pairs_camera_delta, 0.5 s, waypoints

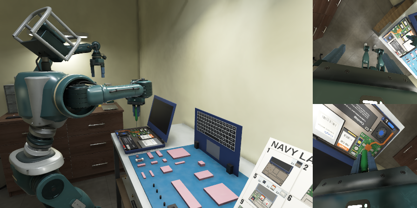R -136 73 1256, 0 98 21, -94 -7 33, 17. L -430 -209 1349, 1 98 22, 79 13 -60, 110. Base. Camera 490, -1 -98 -21

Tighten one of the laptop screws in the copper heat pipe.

R: position x=-13 y=+4 z=+58 rotation rx=+0.7 ry=-10.5 rz=-2.8 grip=-16 | L: position x=+0 y=+0 z=+0 rotation rx=-0.1 ry=+0.0 rz=+0.0 | base forward=+0 left=+0 turn_left=+0.0
